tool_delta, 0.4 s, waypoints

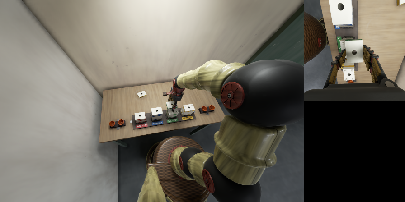R 164 725 382, -1 100 1, -18 -1 98, 57. Camera 1723, 0 87 49, 100 0 0

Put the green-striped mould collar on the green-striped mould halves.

R492468521501500501490
